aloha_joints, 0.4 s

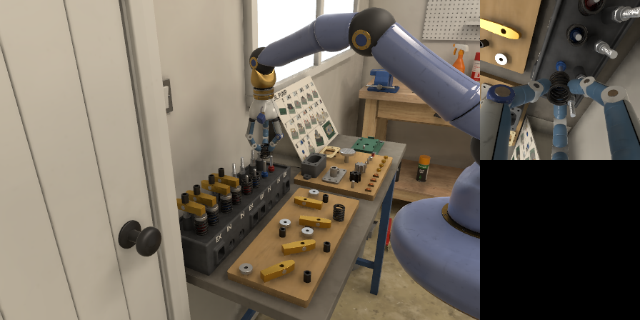R joints -2 47 -20 67 15 69 -11, 631 -92 185, -1 -1 -100, 99 -11 -1, 23, tips 0 -21 145, 16 10 145, -16 10 145. Torso joints 579. Base. Camera 141 823 594, 49 -77 -40, -85 -52 -3
[-0.032, 0.827, -0.343, 1.161, 0.256, 1.202, -0.187, 0.17, 0.000, -0.021, 0.145, 0.016, 0.010, 0.145, -0.016, 0.010, 0.145, 0.579, 0.000, 0.000, 0.000]

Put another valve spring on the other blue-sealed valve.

[-0.019, 0.869, -0.331, 1.151, 0.266, 1.188, -0.193, 0.06, 0.000, 0.001, 0.133, -0.008, -0.009, 0.127, 0.009, -0.006, 0.128, 0.579, 0.000, 0.000, 0.000]
